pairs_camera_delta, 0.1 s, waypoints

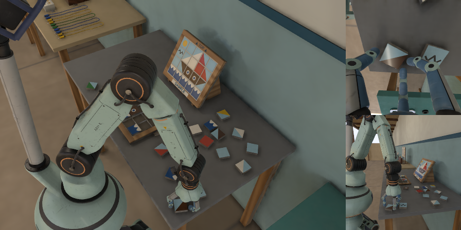R 55 331 1117, -1 68 74, 99 -9 9, 49, tips 0 -63 147, 15 9 147, -15 9 146. Base. Camera 1074, 1 -67 -74

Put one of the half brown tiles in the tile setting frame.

position x=+0 y=+4 z=+4 rotation rx=+0.0 ry=+0.1 rz=+0.0 grip=+1 thumb thumb_x=+0 thumb_y=-1 thumb_z=+0 index index_x=+0 index_y=+0 index_z=+0 middle middle_x=+0 middle_y=+0 middle_z=+0 | base forward=+0 left=+0 turn_left=+0.0
